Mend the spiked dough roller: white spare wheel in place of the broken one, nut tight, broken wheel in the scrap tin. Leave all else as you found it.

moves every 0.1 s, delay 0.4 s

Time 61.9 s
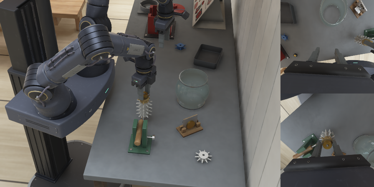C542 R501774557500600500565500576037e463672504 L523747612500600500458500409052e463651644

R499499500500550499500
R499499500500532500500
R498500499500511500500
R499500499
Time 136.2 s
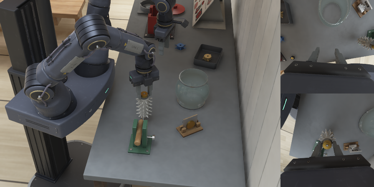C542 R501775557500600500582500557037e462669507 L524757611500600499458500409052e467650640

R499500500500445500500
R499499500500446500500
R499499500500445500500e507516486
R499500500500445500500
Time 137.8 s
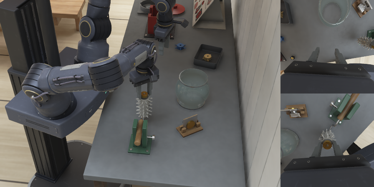C542 R501774557500600500423500436037e471693488 L524757611500600500458500409052e467651640

R499500500500445500500
R499499499500446500500e503514495
R499499499500447500500
R499500500500449500500
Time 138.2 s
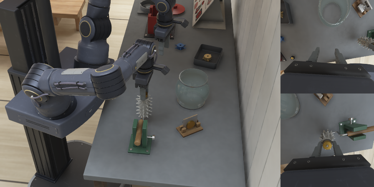C542 R501775557500600500493500400037e473699486 L524757611500600500458500409052e467651640

R499500500501468500500e502509497
R499499500501489500500
hold
hold
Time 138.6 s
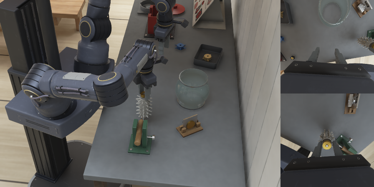C542 R501774557500600500567500426037e474704484 L523757611500600500458500409052e467651640

hold
hold
R499500500500501500477
R499500500500503500500
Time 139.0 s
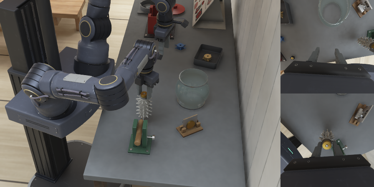C542 R501774557500600500580501440037e475706484 L523757611500600500458500409052e467650640

R499499500500506499500
R499499499500512499500
R498499500500528500500
R499500499500544501500e498492503
R499500499500551500500
R499500499500553500500e497489503
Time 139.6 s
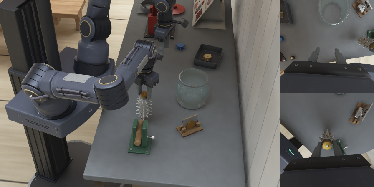C542 R501774557500600500575500434028e474704484 L524757611500600500458500409052e467650640

R499500499500554500500
R499500500500554500500e498490504
R499500500500554500500
R499500500500553500500
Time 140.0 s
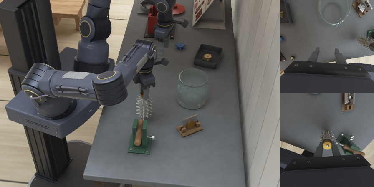C542 R501774557500600500521500402027e473700485 L523757611500600500458500409052e467651640

R499500500500553500500e496487506
R499500500500553500500
R499500500500554500500
R499500500500553500500e496487507
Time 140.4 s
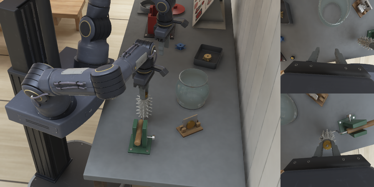C542 R501774557500600500452500412027e472696487 L524757611500600500458500409052e467651640

R499500500500554500500
R499500500500554500500
R499500500500554500500e495487508
R499500500500553500500
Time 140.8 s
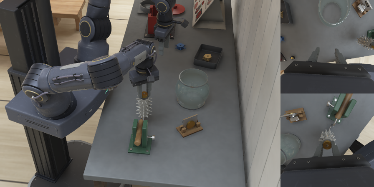C542 R501775557500600500402500482027e470688491 L523757611500600500458500409052e467651640

R499500500500553500500
R500500500500554500500e495487510
R500500500500553500500
R500500500500553500500
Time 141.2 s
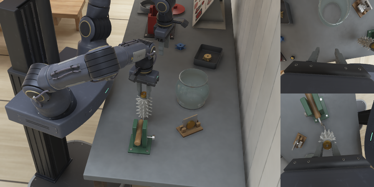C542 R501775557500600500413500550027e468683494 L523757611500600500458500409052e467651640

R500500500500553500500e494488512
R500500500500553499500
R500500500500555499500
R500500499500555500500e494489513
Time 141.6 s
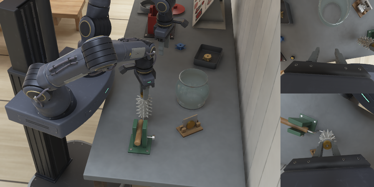C542 R501775557500600500485500599027e465676500 L523757611500600500458500409052e467651640

R500500499500553500500
R500500499500553499500
R499500499499553500500e494490515
R499500499499551500500
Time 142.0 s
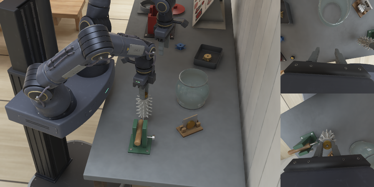C542 R501775557500600500560500580027e462671506 L523757611500600500458500409052e467651640

R499500499500532499500
hold
hold
R499500499499500500500
